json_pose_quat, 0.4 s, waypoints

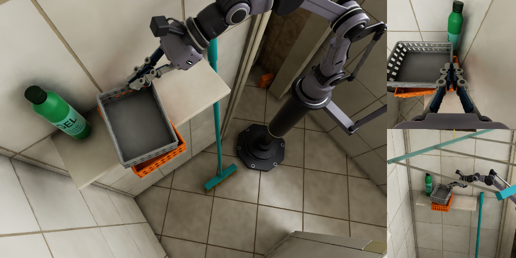R 641 -166 133, 84 -20 -51, -18 -98 9, 3. Camera 698 131 579, -19 -29 -94, -82 57 -1
{"arm": {"position": [0.641, -0.166, 0.133], "rotation": [0.084, 0.867, -0.056, 0.488], "gripper": 0.003}}

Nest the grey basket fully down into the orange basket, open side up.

{"arm": {"position": [0.656, -0.172, 0.133], "rotation": [0.047, 0.866, 0.014, 0.497], "gripper": 0.000}}
